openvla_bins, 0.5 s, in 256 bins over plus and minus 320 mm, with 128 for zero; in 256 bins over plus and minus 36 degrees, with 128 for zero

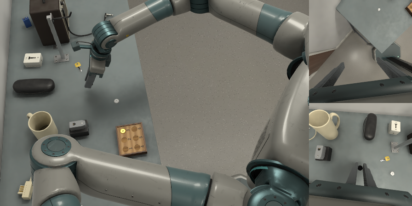R -247 -79 1276, -36 53 77, -7 -84 54, 19. L -55 453 674, 2 54 84, 47 -75 47, 128. Base. Camera 1909, -1 -54 -84

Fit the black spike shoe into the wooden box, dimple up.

156 160 105 127 148 105 32 128 128 128 128 128 128 255 128 128 128
